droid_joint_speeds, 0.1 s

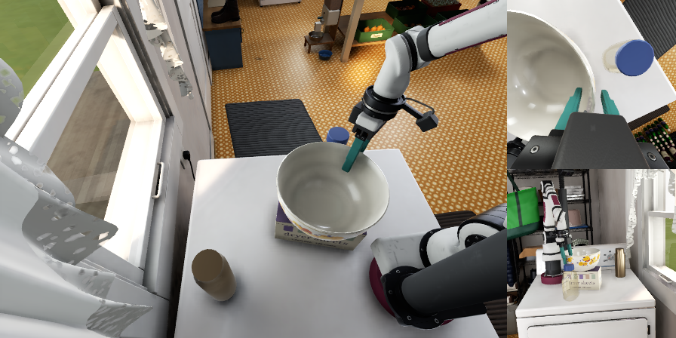R joints -15 2 130 -7 60 -47, 240 94 1096, -8 10 -99, 64 -76 -13, 36. Camera -75 341 1539, 60 -3 -80, -12 -99 -5

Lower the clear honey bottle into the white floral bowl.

[0.05, -0.25, -0.30, -0.27, 0.67, -0.16, 0.55]
